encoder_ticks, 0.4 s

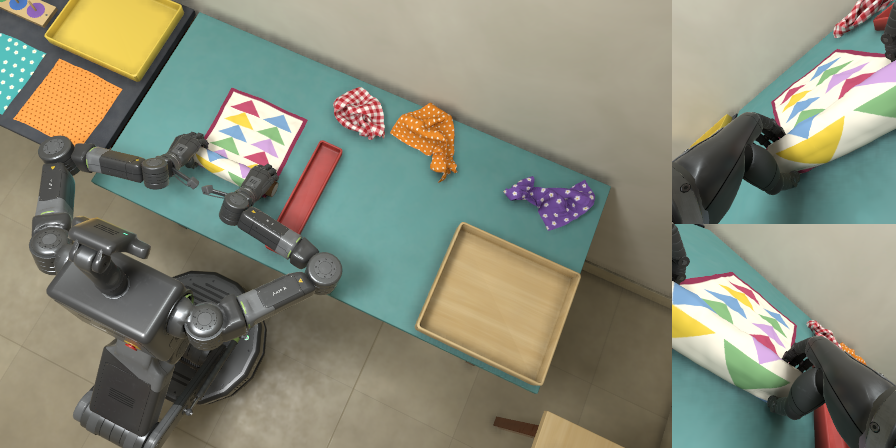R joints 83 40 -84 124 28 -86 83, 513 -105 33, 23 0 -97, 97 1 23, 49, tips 16 14 124, 21 78 125, 4 78 125, -13 77 122, -28 76 109. L joints 76 40 -75 125 25 -90 78, 513 112 33, 23 0 -97, -97 -1 -23, 49, tips 15 -16 124, 21 -79 125, 4 -80 125, -13 -80 121, -27 -77 109. Torso joints 185. Base. Camera 71 -559 1626, 25 11 -96, 43 -90 1
2998,2504,1091,3460,2366,1066,2988,49,16,14,124,21,78,125,4,78,125,-13,77,122,-28,76,109,2907,2501,1189,3467,2327,1028,2931,49,15,-16,124,21,-79,125,4,-80,125,-13,-80,121,-27,-77,109,185,0,0,2048

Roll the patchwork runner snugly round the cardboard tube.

3001,2503,1098,3453,2386,1068,2981,34,16,27,122,21,72,124,4,77,125,-12,75,122,-28,76,109,2912,2498,1197,3459,2352,1026,2925,34,16,-29,123,21,-73,125,4,-77,124,-12,-78,121,-27,-76,109,185,0,0,2048
